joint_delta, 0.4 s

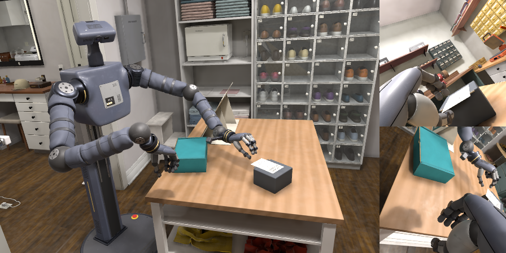R joints 48 38 -36 88 84 -88 -53, 546 -196 980, 2 -3 -100, 9 100 -3, 30, tips 15 24 124, 21 69 125, 4 69 125, -12 70 122, -28 72 109. L joints 67 30 -103 59 106 32 -17, 771 153 937, 74 -31 -61, -57 21 -80, 26, tips 15 -27 124, 23 -67 125, 6 -67 125, -10 -40 66, -21 -39 60. Torso joints 750. Base. Camera 1164 -942 1523, -51 79 -36, 85 52 -7

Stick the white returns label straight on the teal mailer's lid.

R500500500500500500500499t500500500i500500500l500499500 L485470496446463508545501t500500500i500501500m500500500l500500500 B500500500
